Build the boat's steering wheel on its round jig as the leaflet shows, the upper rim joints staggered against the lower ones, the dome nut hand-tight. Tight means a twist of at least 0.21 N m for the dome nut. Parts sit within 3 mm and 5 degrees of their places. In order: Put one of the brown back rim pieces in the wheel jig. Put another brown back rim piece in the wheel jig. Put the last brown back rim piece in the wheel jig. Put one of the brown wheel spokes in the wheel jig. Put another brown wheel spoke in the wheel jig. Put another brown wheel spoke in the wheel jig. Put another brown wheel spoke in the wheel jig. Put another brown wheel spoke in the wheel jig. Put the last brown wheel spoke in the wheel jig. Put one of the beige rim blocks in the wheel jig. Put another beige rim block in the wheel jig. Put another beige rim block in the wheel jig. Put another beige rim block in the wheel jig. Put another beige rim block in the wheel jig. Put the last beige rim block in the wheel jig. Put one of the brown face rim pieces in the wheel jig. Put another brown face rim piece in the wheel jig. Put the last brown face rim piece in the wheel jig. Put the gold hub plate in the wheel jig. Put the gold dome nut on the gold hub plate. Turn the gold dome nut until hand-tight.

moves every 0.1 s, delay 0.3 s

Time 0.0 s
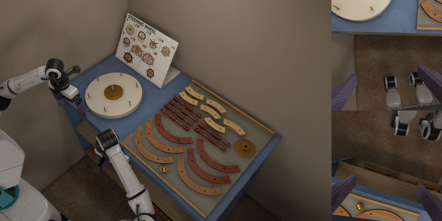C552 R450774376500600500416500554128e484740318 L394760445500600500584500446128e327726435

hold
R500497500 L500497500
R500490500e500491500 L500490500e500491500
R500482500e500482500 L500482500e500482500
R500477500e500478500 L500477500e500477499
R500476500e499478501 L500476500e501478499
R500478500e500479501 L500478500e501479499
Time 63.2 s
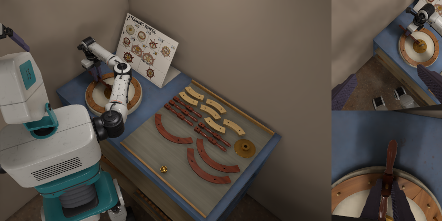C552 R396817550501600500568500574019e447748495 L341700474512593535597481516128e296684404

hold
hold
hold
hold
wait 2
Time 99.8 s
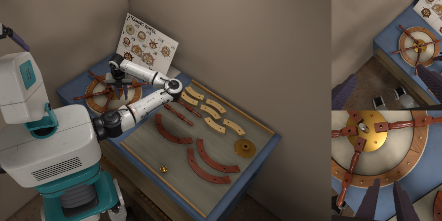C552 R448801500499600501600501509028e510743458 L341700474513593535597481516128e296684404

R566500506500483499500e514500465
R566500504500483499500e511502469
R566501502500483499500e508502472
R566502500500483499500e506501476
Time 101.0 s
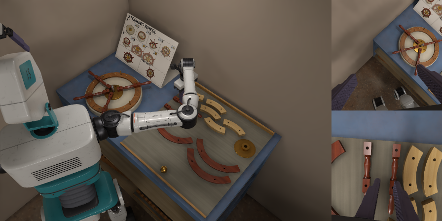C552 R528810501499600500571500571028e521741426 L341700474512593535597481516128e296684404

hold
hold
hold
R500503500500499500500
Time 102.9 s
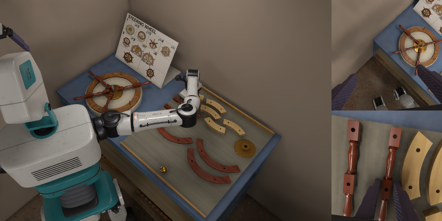C552 R532826501500600500567500574028e521743428 L341700474512593535597481516128e296684404

hold
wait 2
R500494500
R499487500
R496476502500498500500
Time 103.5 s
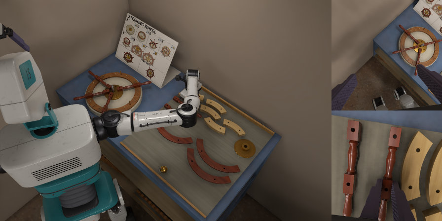C552 R532826501500600500567500574019e521743428 L341700474512593535597481516128e296684404

R492466505500495500500e500501500
R483460511500489500500e499502507
R473459518500483500500e496501516
R462466525499477500500
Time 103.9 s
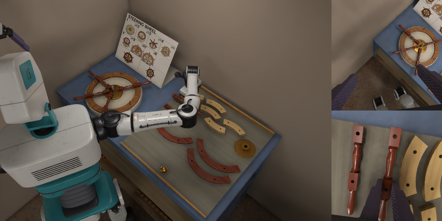C552 R530816502500600501565499576019e521742427 L341700474512593535597481516128e296684404

R453476530499472500500
R447488533500468500500
R445496535500467500500
R443499535500466500500
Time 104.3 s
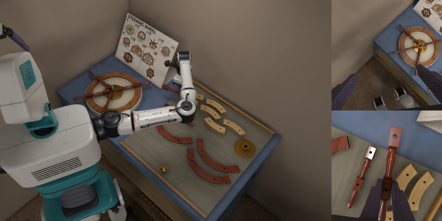C552 R515801512500600500536500593019e519742438 L341700474512593535597481516128e296684404

R443500535500466500500
R443500534500467500500
R443500533501467500500
R442500533501467501500e467498540 Le500500499
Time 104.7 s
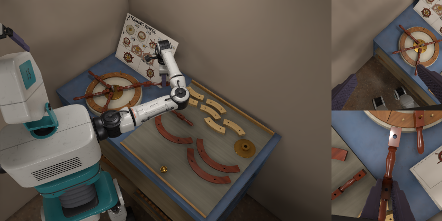C552 R490800528500600500485500599019e511743457 L341700474512593535597481516128e296684404

R442500532501467501500
R442499532501467500500
R442500531501467500500
R444500529501468500500
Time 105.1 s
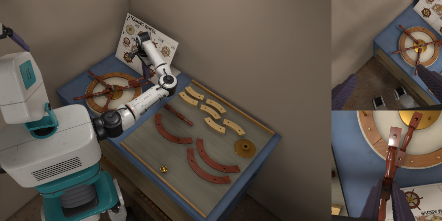C552 R464800542500600500439500579019e496742475 L341700474512593535597481516128e296684404

R449500527501471500500
R458503522501476500500
R467506517501482500500
R479512511501488500500
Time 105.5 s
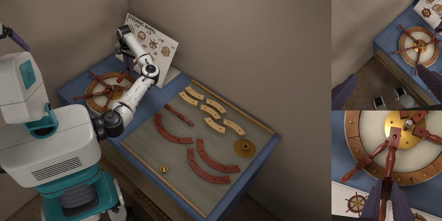C552 R440800555500600500409500541019e474742489 L341700474512593535597481516128e296684404

R489516506501493500500
R496515503
R499510501
R500504500500500500500
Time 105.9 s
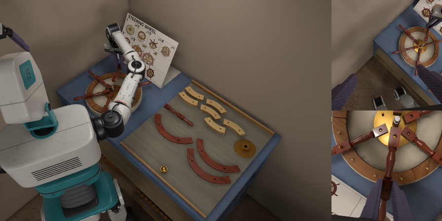C552 R430804560500600500402500522019e463743493 L341700474512593535597481516128e296684404

hold
hold
hold
R501501499
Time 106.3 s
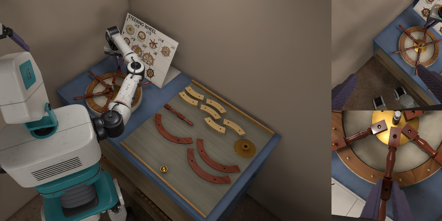C552 R429807560500600501402500521019e463744493 L341700474512593535597481516128e296684404

R501503499
R500505499
R499505500
R500505500
R500505500
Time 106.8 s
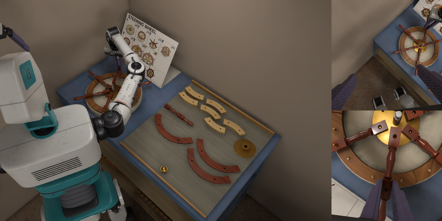C552 R429808560500600501402500522019e463745492 L341700474512593535597481516128e296684404

R500505500
R500506500
R500506500
R500506500
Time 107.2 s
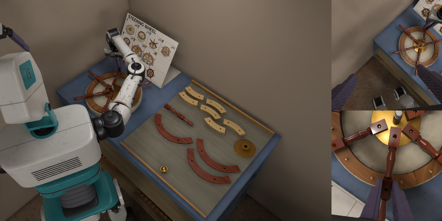C552 R429811560500600500402500521019e463746492 L341700474512593535597481516128e296684404

R500505500
R500505500
R500505500
R500505500
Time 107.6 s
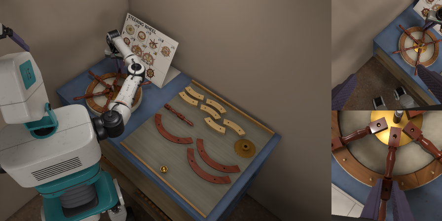C552 R429813560500600500402500522019e463747492 L341700474512593535597481516128e296684404

R500505500
R500506500
R500506500
R500504500
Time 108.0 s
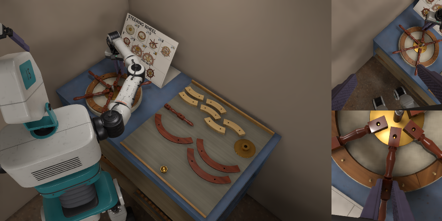C552 R429815560500600501402500522019e463748492 L341700474512593535597481516128e296684404

hold
hold
R500500500500500500515
R501500500500500500511
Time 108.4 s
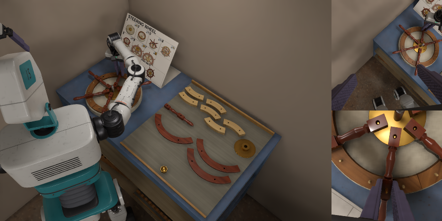C552 R429817560500600500402500521019e463749492 L341700474512593535597481516128e296684404

hold
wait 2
R500495500
R500488499
R502477498500502500500
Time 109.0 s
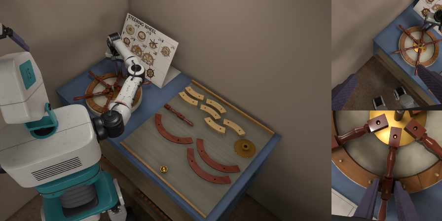C552 R430817560500600500402500521030e463749492 L341700474512593535597481516128e296684404

R507469495500505500500
R515469490500509500500
R524475483500514500500
R534485476499521501500
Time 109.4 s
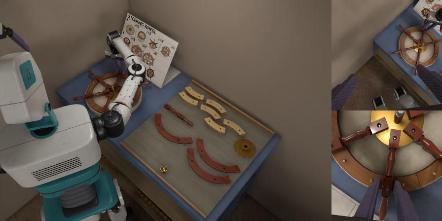C552 R430810559500600501403500524030e466745492 L341700474512593535597481516128e296684404

R542493471499527501500
R548499465499531500500
R551500462499532500500
R552500460499533500500
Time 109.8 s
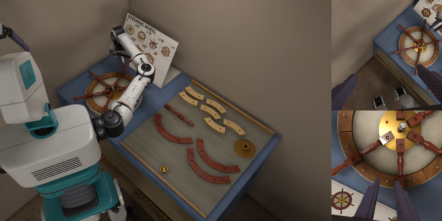C552 R442801551500600501412500548030e483743484 L341700474513593535597481516128e296684404

R552501459499534500500
R552501459499534501500
R551501459499534501500
R551500458499534500500
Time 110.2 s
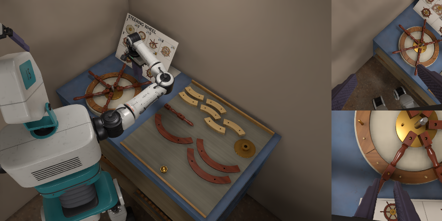C552 R464800534501600501445499584030e504743467 L341700474513593534597481516128e296684404

R550500458499534500500
R550502458499534500500e519499448
R549505458499534500500e514502449
R546511459499533500500e510501450
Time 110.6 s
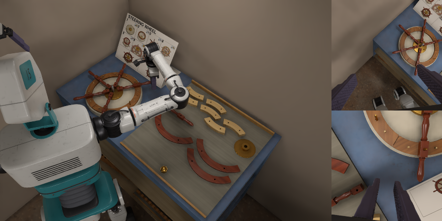C552 R487801516500600501494499600030e517742444 L341700474513593534597481516128e296684404

R543517461499531500500e506500454
R536521467499526500500
R528521474500520500500
R519516483500513499500
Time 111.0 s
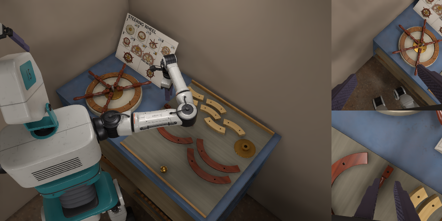C552 R508804498500600501544500590030e522742421 L341700474512593535597481516128e296684404

R511510490500508499500
R505505495
hold
hold
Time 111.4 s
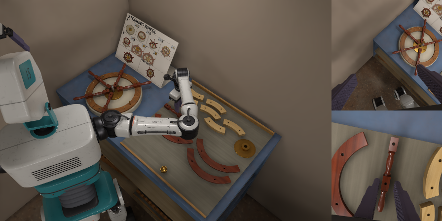C552 R518812488500600501566500575030e521742412 L341700474512593535597481516128e296684404

hold
hold
R500503500
R500507500499501501500
R500514500
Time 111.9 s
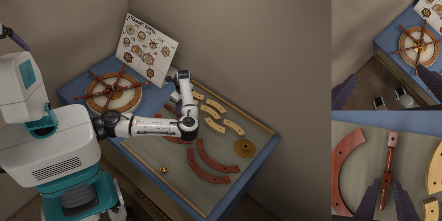C552 R519813487500600501567499574030e521742411 L341700474512593535597481516128e296684404

R500519500500500500500
R500521501e501505501
R500521500
R500516500
